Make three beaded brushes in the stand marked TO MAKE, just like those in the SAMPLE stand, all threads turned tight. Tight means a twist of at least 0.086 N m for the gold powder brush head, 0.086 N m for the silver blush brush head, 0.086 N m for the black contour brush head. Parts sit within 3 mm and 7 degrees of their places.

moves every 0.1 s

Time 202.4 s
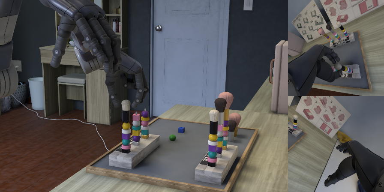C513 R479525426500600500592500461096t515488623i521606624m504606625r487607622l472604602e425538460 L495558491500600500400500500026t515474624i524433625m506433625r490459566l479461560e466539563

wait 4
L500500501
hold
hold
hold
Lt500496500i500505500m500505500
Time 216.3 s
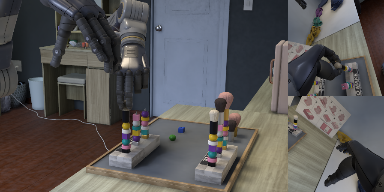C513 R479525427500600500592500461096t515488623i521606624m504606625r487607622l472604602e424538460 L495558491501600501502499600013t515468624i525441626m506440625r490459557l478459552e477530587

L499500500500556501500m500506498r500499499l500499499
L499499500499556501500
L499499500499556501500
L499499499500556501500r500498499
L499499499500556500500e525469451
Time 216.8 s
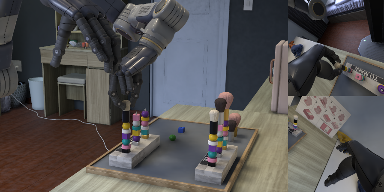C513 R479525427500600500592500461096t515488623i521606624m504606625r487607622l472604602e424538461 L495558491500600500592500539013t515468624i525441626m506440625r490457556l478458551e496515573

L499499499500554500500
L499499500500544500500
L498499500500532500500
L499499501500517500500
hold
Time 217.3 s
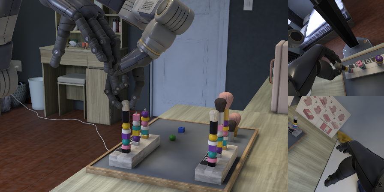C513 R479525427500600500592500461096t515488623i521606624m504606625r487607622l472604602e424538460 L495558491500600500598500480013t515468624i525440626m506440625r490457556l478458551e501505554

hold
hold
L499499501500498500500t501489497i498507498m500505498
L499499501500495500500t500496499i499502499m500502499
L499500501500484500500t500501500i500499500m500499500e500504514
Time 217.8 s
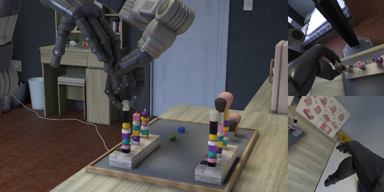C513 R479525427500600500592500461096t515488623i521606624m504606625r487607622l472604602e424538460 L495558491500600500599500486014t515469625i524440626m506440626r490457556l478458551e501505555

L499500501500472499500t500502500i500498500m500498500
L499499502500459499500t500503500i500497500m500497500
L499500502499450500500t501504500i500496500m500496500e486525545
L499500501499446500500t500505500i500493500m500495500r500502504l501502502
L499499501500444500500t500502500i499495500l501503503
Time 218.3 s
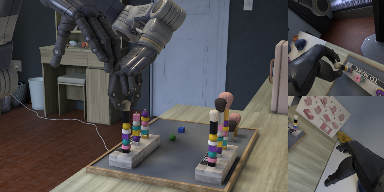C513 R479525427500600500592500461096t515488623i521606624m504606625r487607622l472604602e424538461 L495558491501600500582499558024t515473625i525435626m506435626r490457556l478459551e495516575

L498499501500444500500r500502507l500501504e469526537
L498500500500445500500i499500500r500500504l500501503
L498500500500445500500r500500502
L499499500500444500500r500500502l500500502
L499499500500444500500
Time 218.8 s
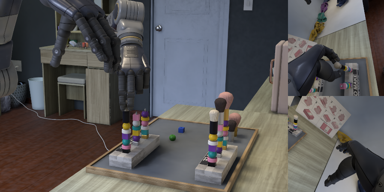C513 R479525427500600500592500461096t515488623i521606624m504606625r487607622l472604602e424538461 L495558491500600500480500598026t515474625i523432626m506433626r490459563l478461556e475531588

L499499500500444500500l501500502
L499500500500444499500r500500502l501501502
L499501500501444499500l500500502e487512467
L499501501502445500500l500500502
L500501501501447500500r500501501
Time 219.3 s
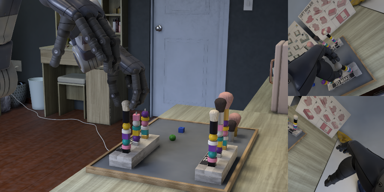C513 R479525427500600500592500461096t515488623i521606624m504606625r487607622l472604602e424538460 L495558491499600499406499533026t515474625i523432626m506433626r490459566l479461559e463540574

L500500501501459499500
L499500501501474499500
L499500501501487500500
hold
L499499501
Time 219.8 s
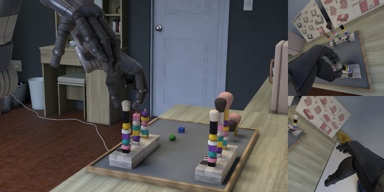C513 R479525427500600500592500461096t515488623i521606624m504606625r487607622l472604602e424538460 L495558491500600500400500499026t515474625i523432626m506433626r491460566l479461560e467538563

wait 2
L499500501
Lt500494500i500507500m500506500
L499500501
Lt500494500i500508499m500506500
Li500506499m500506499
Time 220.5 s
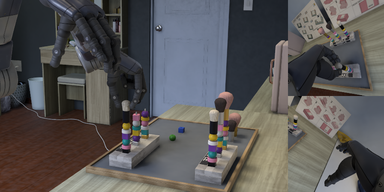C513 R479525427500600500592500461096t515488623i521606624m504606625r487607622l472604602e424538460 L495558491500600500400500500016t515470625i524438626m506438626r491460566l479461560e467538563

Lt500500499i500503499m500506499
Lm500503499
Lt500491498i499504499m500501499r500500499l500500499
Lt501485496i499506498m500502498r500500497l500500497
Ll501500497
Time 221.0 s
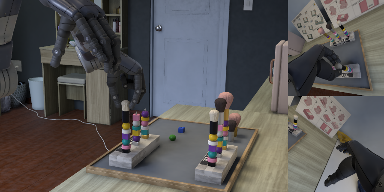C513 R479525427500600500592500461096t515488623i521606624m504606625r487607622l472604602e424538460 L495558491500600500400500500014t515469624i524440626m506440625r491460565l479461559e467538563

Lt501488497m500505498r500500497
L499499501500506500500i499507498r500500497l501499497e502499506
L499499501500517500500t502489497
L499500501500531500500t502488497r500500497
L499500501500545500500r499500497l500500498e483506535
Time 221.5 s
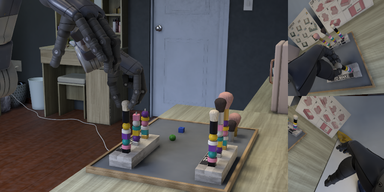C513 R479525427500600500592500461096t515488623i521606624m504606625r487607622l472604602e424538461 L495558491500600501403500525013t515468624i524440626m506441625r491460561l479460555e465539569

L499500501500553500500i498508498l500500498
L499500501499556500500t501486496i498509497m500506498r500499497l500500498e502495534
L499500501499556500500t501485496r500499498l500499498
L500500501500556500500t501485495m500506497
L500500501500556501500t501484495r500499499
